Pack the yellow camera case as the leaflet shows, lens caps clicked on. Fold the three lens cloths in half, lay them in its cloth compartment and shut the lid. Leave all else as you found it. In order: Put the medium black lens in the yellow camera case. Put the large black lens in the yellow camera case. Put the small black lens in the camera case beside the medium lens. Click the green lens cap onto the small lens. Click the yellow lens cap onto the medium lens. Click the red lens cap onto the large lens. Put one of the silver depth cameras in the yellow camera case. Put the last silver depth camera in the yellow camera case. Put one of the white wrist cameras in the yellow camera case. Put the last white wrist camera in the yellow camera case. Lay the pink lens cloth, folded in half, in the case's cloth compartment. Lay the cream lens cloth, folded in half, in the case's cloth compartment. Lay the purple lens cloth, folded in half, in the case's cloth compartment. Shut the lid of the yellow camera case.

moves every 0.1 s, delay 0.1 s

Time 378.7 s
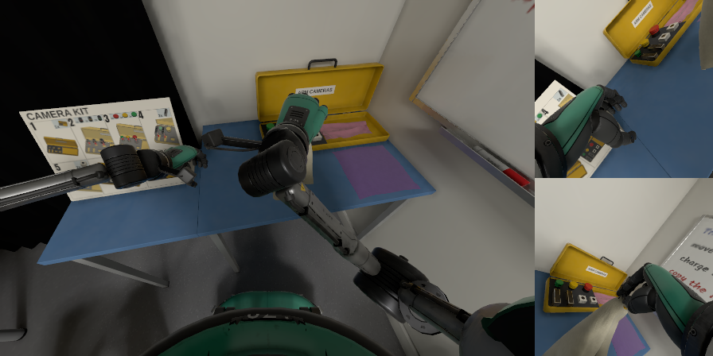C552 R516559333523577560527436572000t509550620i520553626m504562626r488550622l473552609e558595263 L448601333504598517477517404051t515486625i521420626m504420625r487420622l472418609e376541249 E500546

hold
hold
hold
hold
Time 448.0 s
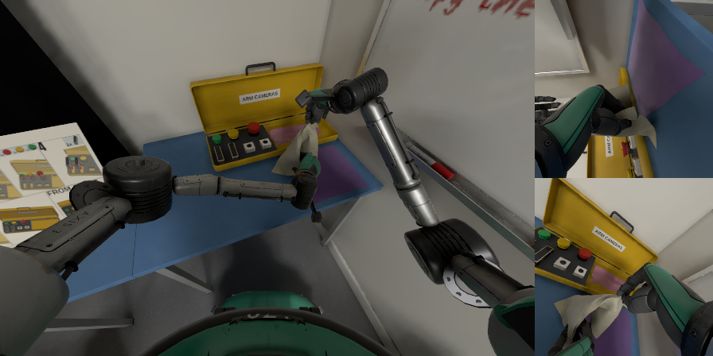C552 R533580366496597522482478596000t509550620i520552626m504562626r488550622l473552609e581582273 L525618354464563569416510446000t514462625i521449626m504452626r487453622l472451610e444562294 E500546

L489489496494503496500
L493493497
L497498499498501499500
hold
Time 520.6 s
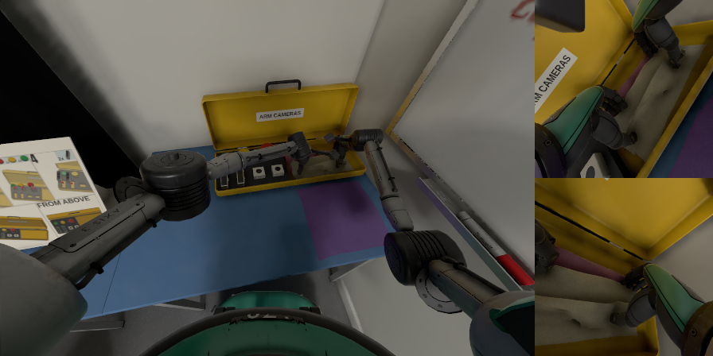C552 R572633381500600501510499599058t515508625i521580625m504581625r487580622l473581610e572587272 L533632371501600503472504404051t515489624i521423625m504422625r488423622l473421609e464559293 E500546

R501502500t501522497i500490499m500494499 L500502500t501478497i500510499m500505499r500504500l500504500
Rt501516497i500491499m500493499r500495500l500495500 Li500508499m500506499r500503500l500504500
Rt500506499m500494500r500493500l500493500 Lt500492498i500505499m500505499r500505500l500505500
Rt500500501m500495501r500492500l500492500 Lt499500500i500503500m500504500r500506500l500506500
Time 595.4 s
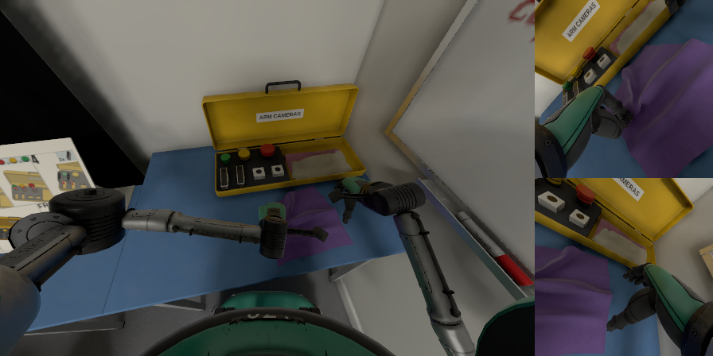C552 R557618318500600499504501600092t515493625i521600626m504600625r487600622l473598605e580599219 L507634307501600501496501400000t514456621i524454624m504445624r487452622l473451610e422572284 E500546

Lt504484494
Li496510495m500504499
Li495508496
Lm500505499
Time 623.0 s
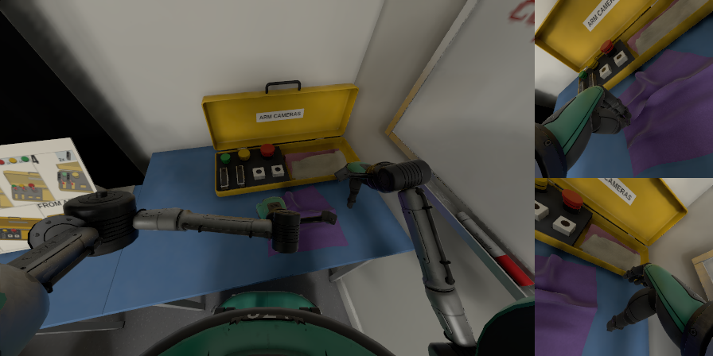C552 R561613327500600499504501600092t515493625i521600626m504600625r487600622l473598605e581599230 L507627308500600501519501402000t514458625i521449626m504450625r487449622l473447609e427574284 E500546

R493507496500495500500t500508500i500491500m500491500r500491500l500491504 L495494497500512500500t501504500i500495501m500494501r500494500l499494501
R491508494500494500500t500511500i500489500m500488500r500488500l500490503 L494493497500514500500t501513500i501485502m500485502r500489500l499488501
R492508494500494500500t500510500i500490500m500490500r500489500l500496502 L494494497500514500500t501518499i500487499m500483500r500486500l500485500
R492508495501494500500t500504500i500497500m500495500r500495500l500498500 L494494497500515500500i500483500m500487499r501491499l500490500
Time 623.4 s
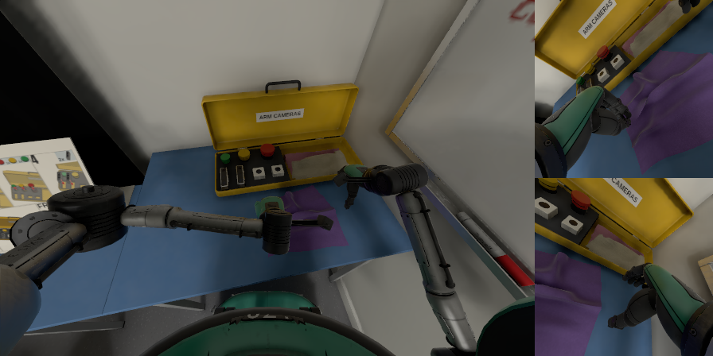C552 R559615326500600499499501600076t515501625i521591626m504592625r487592622l473590609e581599228 L505625307500600501506501400002t514461625i522444627m504444626r487444622l472442610e422571284 E500546

R492508495501494500500t500503500i500497500m500497500r500497500 L494493497500515500500t500508500i499492499r500491500l501492500
R492507495500494500500t500502500r500499500 L495493497500514500500
R492508495500494500500 L495493497500514500500i500501499e483486499
R492511495500494500500m500499500 L494494496500514500500e483485499
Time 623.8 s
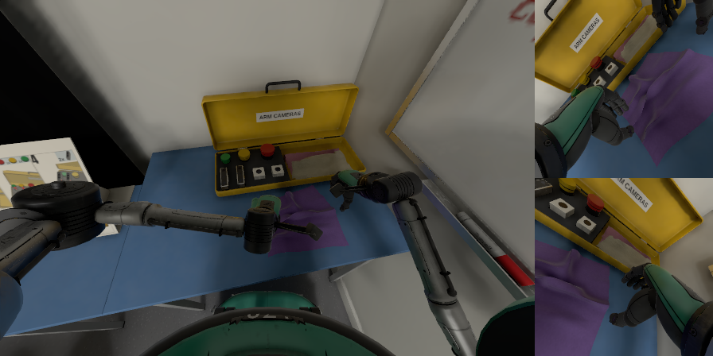C552 R555619324500600499490501599065t515506625i521586626m504586625r487586622l473588609e582599225 L503622306501600502485502401030t515476624i521430626m504431625r488432622l473429610e414566284 E500546

R492513494500494500500t500509500i500496500m500497500 L494494497500513500500
R492513495500494500500t500499500i500501500m500499500 L496496498500508500500
R493513495500495500500t500507500i500496500m500498500
R493513495501495500500t500497500i500502500m500502500 L500500500499501500500
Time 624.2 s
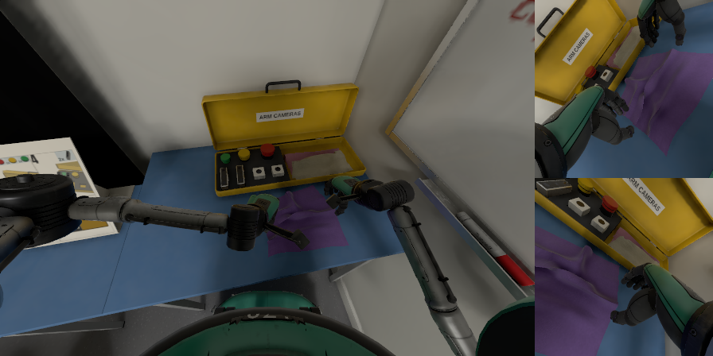C552 R551624321500600499480501598059t515510625i521585626m504584626r487586622l473588609e583598221 L501620304501600502468502405030t515476625i521431625m504431625r487431622l473429610e408561283 E500546

R493514495501495500500 L501500500
R495516496 L500500500500500500500
R498516499
R500511500 L500500500
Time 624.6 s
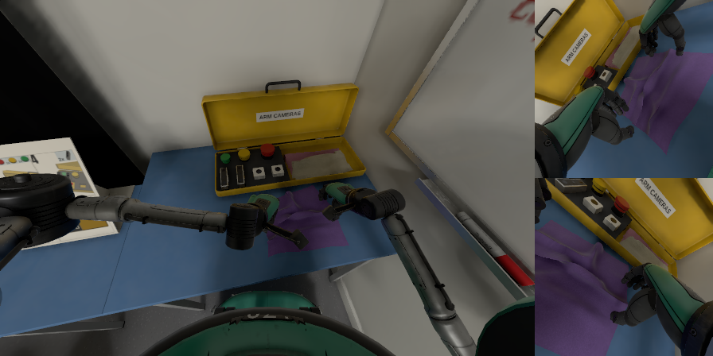C552 R549631320500600500475500597062t515509625i521585626m504586625r487586622l473588609e583598218 L501620304501600501467501406030t515476625i521431625m504431625r487431622l473429610e408561283 E500546

R501507500
R500504500
R500504500
R500504500
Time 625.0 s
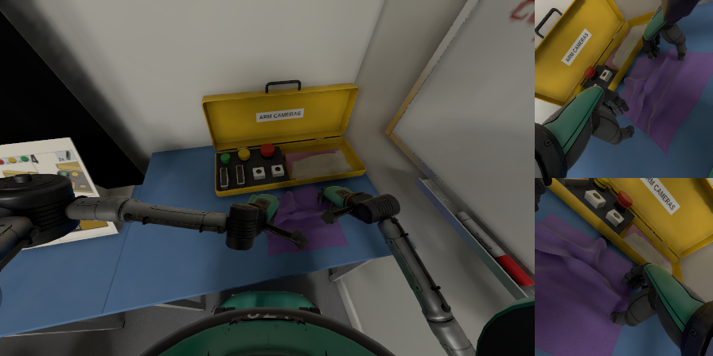C552 R549634320500600500475500597062t515509625i521586626m504586625r487586622l473588609e583598218 L501620304501600501467501406030t515476625i521431625m504431625r487431622l473429610e408561283 E500546

R500504500
Ri500501500m500499500r500498500l500498500
Rt500504500i500498500m500498500r500495500l500495500
Rt501509500i500496500m500497500r500495500
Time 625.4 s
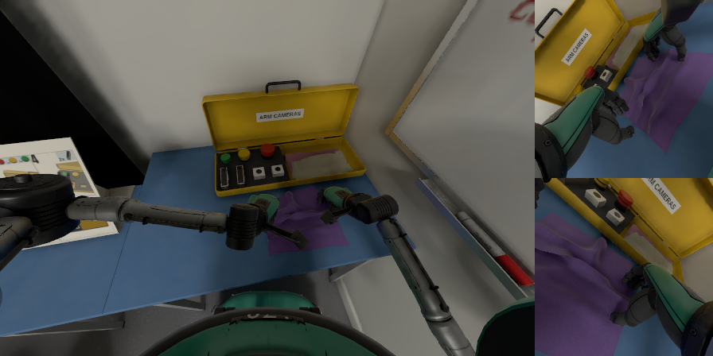C552 R549634320500600500475500597062t515508625i521586626m504585625r487585622l473587609e583598218 L501620304501600501467501406030t515476625i521431625m504431625r487431622l473429610e408561283 E500546

Rt501512499i500494499l500497500
Rt501511499m500496499r500498500l500498500
Rt501509499r500497500l500497500
R500503500i500498501m500495500r500495500l500495500
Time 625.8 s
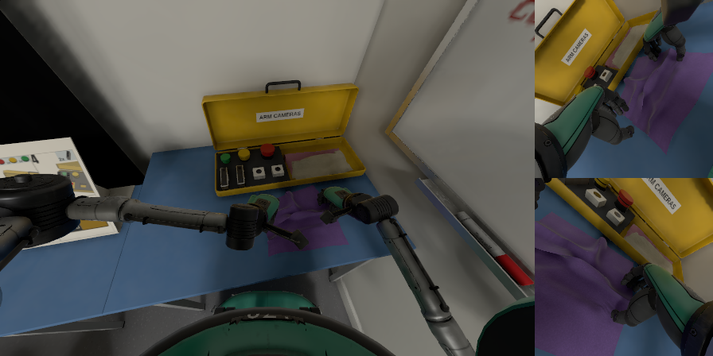C552 R549634320500600500475500597054t515512624i521580625m504583625r487581622l473582609e583598218 L501620304501600501467501406030t515476625i521431625m504431625r487431622l473429610e408561283 E500546

Rt500505500r500495500
R500503501t500504500i500499500r500497500
R500503502t500501500i500501500m500499500r500501500l500502501
R500503502r500504500l500503500
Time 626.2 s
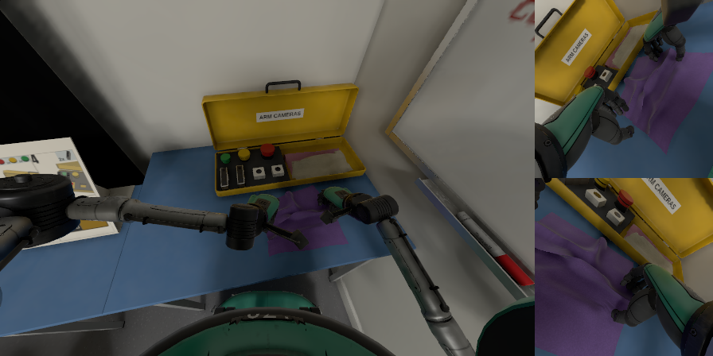C552 R549634320500600500475500597051t515513624i521578625m504580625r487576622l473578609e583598218 L501620304501600501467501406030t515476625i521431625m504431625r487431622l473429610e408561283 E500546

R500503502t500501500l500504500
R500503502t500504500i500499500r500499500l500498500
R500503502t501512499i500495499m500498500r500495500l500495500
R500503502t501523497i500490498m500495499
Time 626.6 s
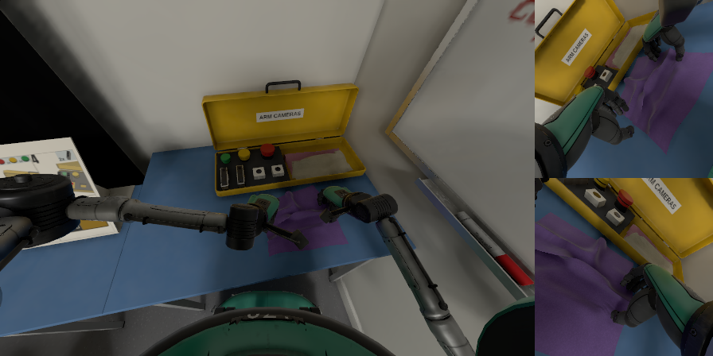C552 R549634321500600500475500597052t515511624i521578625m504579625r487578622l472580609e583598219 L501620304501600501467502406030t515476625i521431625m504431625r487431622l473429610e408561283 E500546

R500503502t502535492i500484497m500492498
R499503503t504543487i500481496m500488498r500497500l500497500
R499502503501499501500t503530490m500489499r500494500l500494500
R499501501t501508498i500493499r500491500l500491500
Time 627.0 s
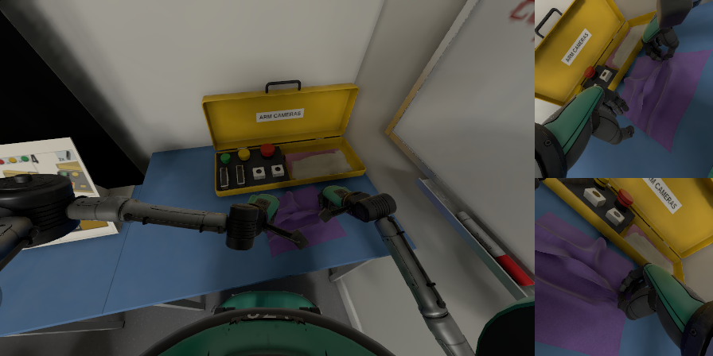C552 R549635321500600500475500597000t518549615i521560622m504568623r487572622l472574609e582598219 L501620304501600501467501406030t515476625i521431625m504431625r487431622l473429610e408561283 E500546

R500501500t499494504i500497500m500494500r500490500l500490500
R500501501t499492505i500498501m500497501r500494500l500494500
Rt499487505i500504501m500501501r500500499l500500501
R500501501t499483505i500508502m500503501r500504500l500504500
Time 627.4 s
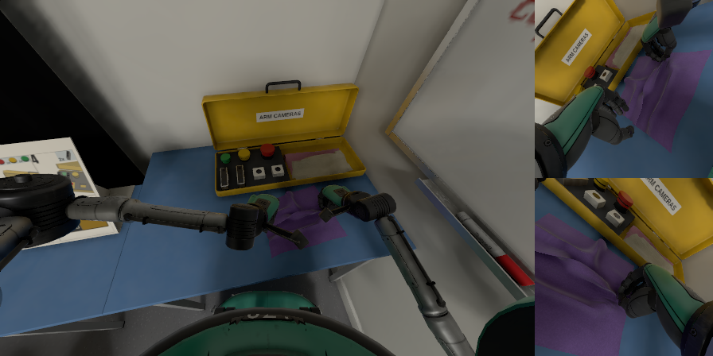C552 R549635322499600501475499597002t517544620i521558623m504563623r487563622l472565609e583598220 L501620304501600501467501406030t515476625i521431625m504431625r487431622l473429610e408561283 E500546

R500501501t499484504i500510502m500505502r500505500l500505500
R500501501t498485503i500509502m500505502
Rt498485503m500504502
Rt498485503i500504501
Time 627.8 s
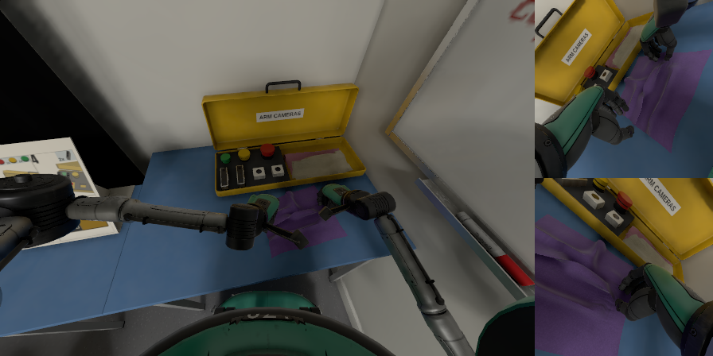C552 R549634323499600501475499597020t516533623i521568625m504567625r487568622l472570609e582598220 L501620304501600501467501406030t515476625i521431625m504431625r487431622l473429610e408561283 E500546

Rt498486503m500503501
Rt499486502i500499500m500503501
Rt499487502
Rt499487502m500499500
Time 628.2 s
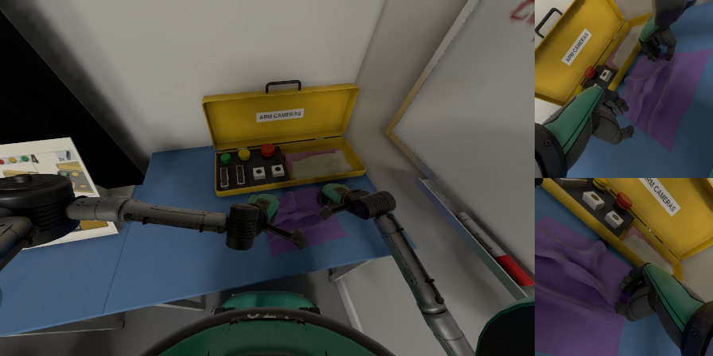C552 R548634323499600501475499597027t515528624i521570626m504570626r487568622l472570609e582598221 L501620304501600501467501406030t515476625i521431625m504431625r487431622l473429610e408561283 E500546

hold
Rt498488501m500498499
Rm500499499
hold
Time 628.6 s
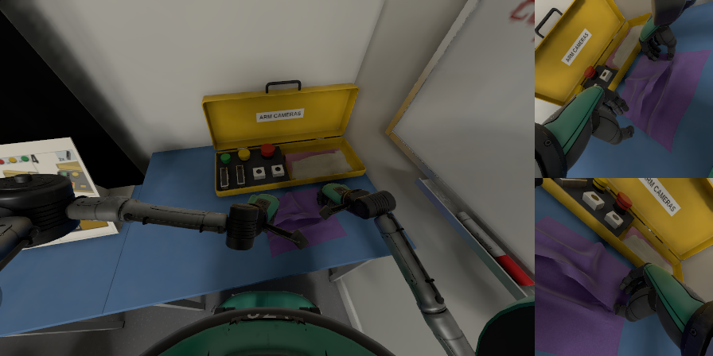C552 R548634323499600501475499597029t515524625i521568625m504568625r487568622l472570609e582598221 L501620304501600501467501406030t515476625i521431625m504431625r487431622l473429610e408561283 E500546

hold
Rt498492501
Rt499500500i500498500r500496500l500496500
Rt500506499i500496499m500499500r500495500l500495500
Rt500505499i500497499r500496500l500496500
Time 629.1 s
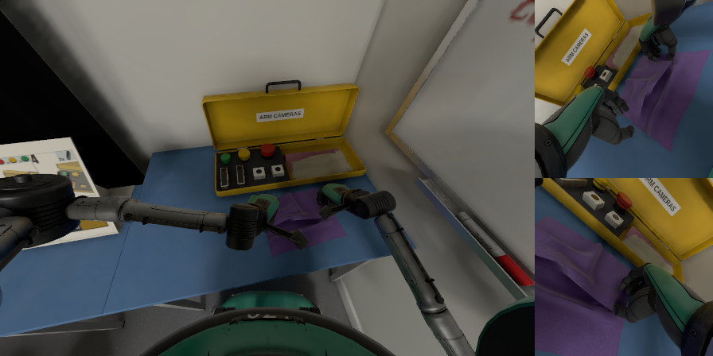C552 R548634323499600500475499597029t515524625i521568625m504568625r487568622l472570609e582598221 L501620304501600501467501406030t515476625i521431625m504431625r487431622l473429610e408561283 E500546

Rt500502500i500500499m500501500r500501500l500501500
Rt500496500i500506500m500504500r500508500l500508500
Rt500498500i500504501m500502500r500505500l500505500
Rt499492500i500507501m500506500r500508500l500508500
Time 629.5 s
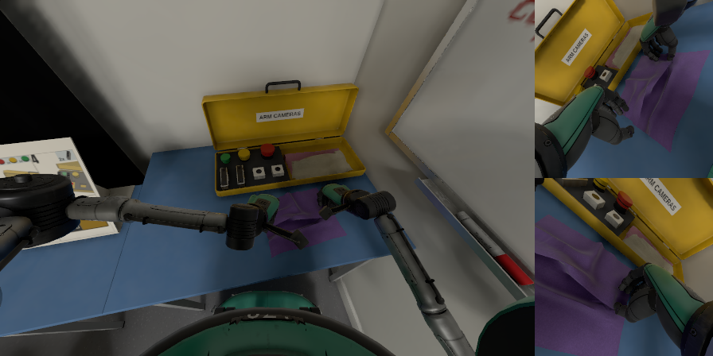C552 R549634323499600500475500597027t515526624i521567624m504569625r487567622l472569610e582598221 L501620304501600501467502406030t515476625i521431625m504431625r487431622l473429610e408561283 E500546

Rt499495501i500502501m500501500r500502500l500502500
Rt499489501i500506500m500506500r500507500l501507500
Rt499492501i500501500m500501500r500501500l501501500
R501503498t499485501i500506500m500506500r500506500l500506500
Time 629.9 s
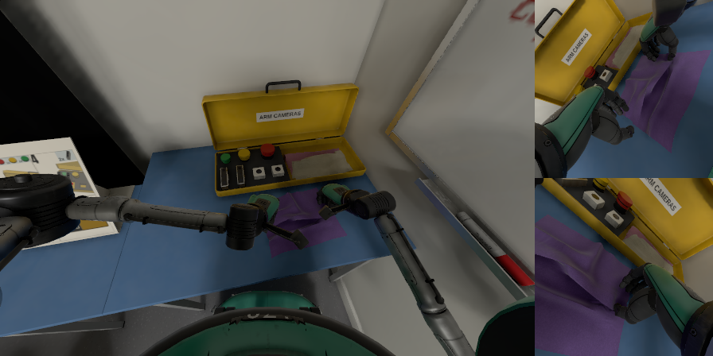C552 R549634323499600500475500597034t515524624i521573626m504573625r487573622l472575610e582598221 L501620304501600501467501406030t515476625i521431625m504431625r487431622l473429610e408561283 E500546

Rt499488501i500501500m500501500r500501500l500500499
R501503498499499499500t499482500i500505500m500505500r500505500l500505500
Rt499486501i500501500m500501500r500501500l500502500
Rt499481500i500505500m500505500r500505500l500505500
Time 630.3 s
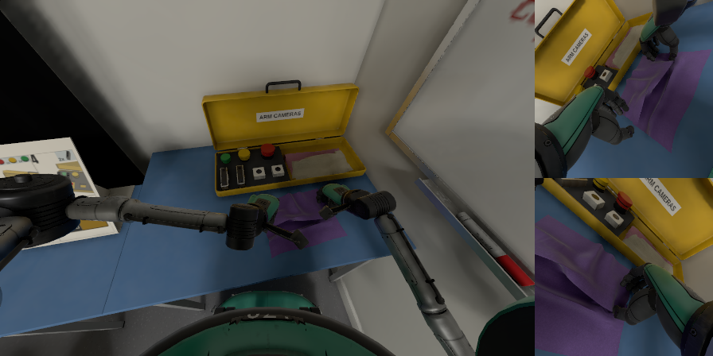C552 R549634323500600500474500597043t515519624i521577625m504577625r487577622l473579609e583598221 L501620304501600501467501406030t515476625i521431625m504431625r487431622l473429610e408561283 E500546

R501503498t499486500i500502500m500502500r500501500
Rt499481499i500507500m500507500r500506500l501503500
Rt500487499i500502500m500502500r500502500l500503500
R501503498500499500500t500483498i500507500m500506500r500507500l500505500
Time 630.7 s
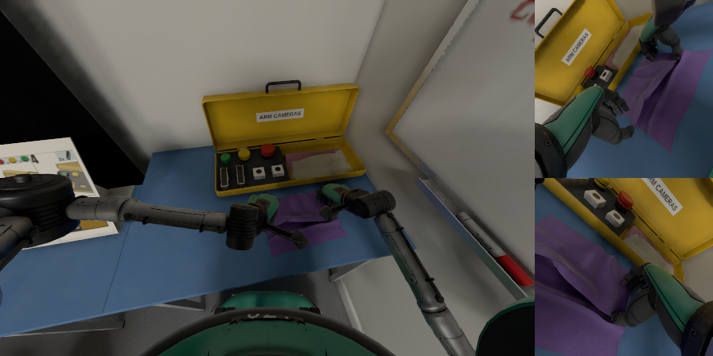C552 R549634323500600500474500597057t515509624i521581625m504581625r487581622l473584609e583598221 L501620304501600501467501406030t515476625i521431625m504431625r487431622l473429610e408561283 E500546

R501503498m500505500
R501501498t500501500i500505500m500505501l500503500
R501498499t500510502i500497500m500498501r500496500l500496500
R500495501t501521502i500491500m500495500r500491500l500491500
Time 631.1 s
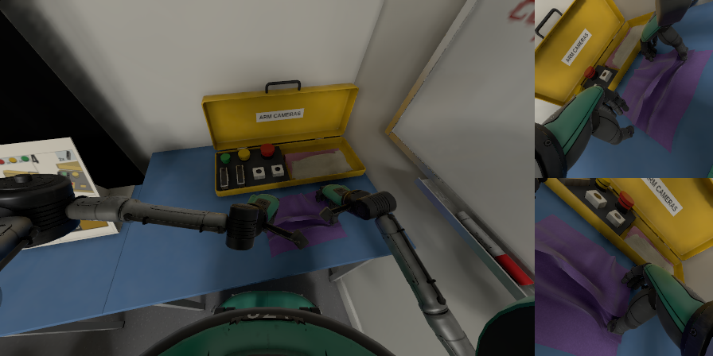C552 R549634322500600500473500596077t515494623i521586626m504586625r487588622l472589609e583598221 L501620304501600501467501406030t515476625i521431625m504431625r487431622l473429610e408561283 E500546

R500493501t501529500i500484499m500491499
R500494500t502528497i500485498m500491498r500494500l500495499
Rt500494499i500510500m500506500r500508500l500507499
hold
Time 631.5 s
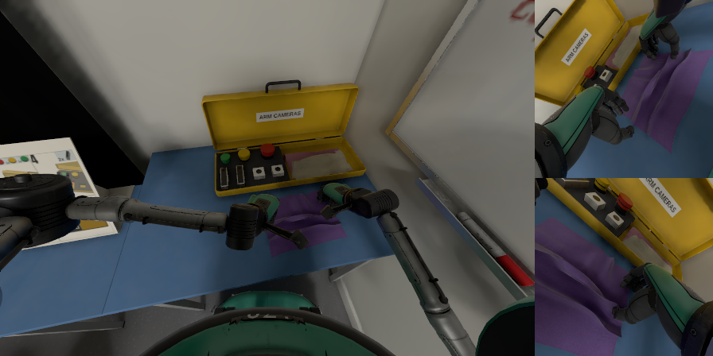C552 R549632322500600500473501596037t516523624i521572625m504578624r487579622l473580610e583598221 L501620304501600501467501406030t515476625i521431625m504431625r487431622l473429610e408561283 E500546

hold
hold
Rt499500500i500499500m500499500r500498500l500502500
R500499498t500501500i500498500l500501500
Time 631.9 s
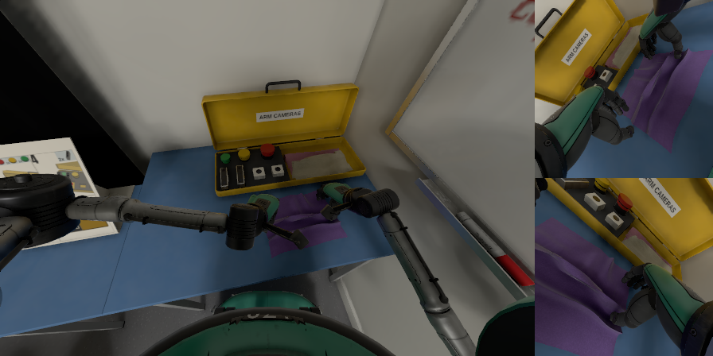C552 R549632322500600500473501596064t515508624i521587625m504586625r487588622l473587609e583598221 L501620304501600501467501406030t515476625i521431625m504431625r487431622l473429610e408561283 E500546

R500499497t500504500i500497500m500497500l500497500
R500500497500501500500t500504500i500499500m500499500r500497500
R500500497t501512500i500495500m500498500r500495500l500496500
R500500497t500503500m500496500
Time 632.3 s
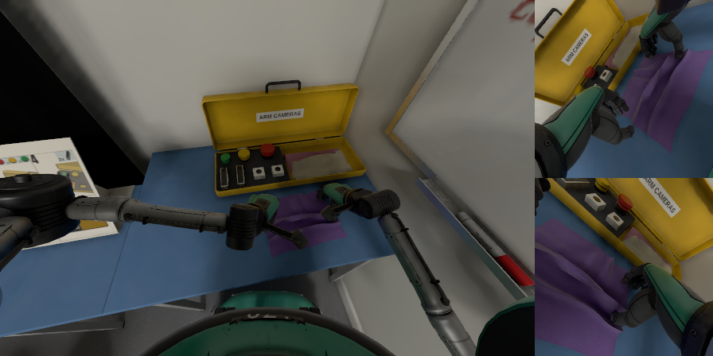C552 R549632321500600500474500596059t515510624i521585625m504584625r487585622l473585609e583598220 L501620304501600501467501406030t515476625i521431625m504431625r487431622l473429610e408561283 E500546

R500500497t500509500i500495500m500497500r500495500l500496500
R500500497500501500500t499499500i500498500r500498500l500499500
R500499497t500502500i500495500m500495500r500496500l500496500
R500499497l500497500
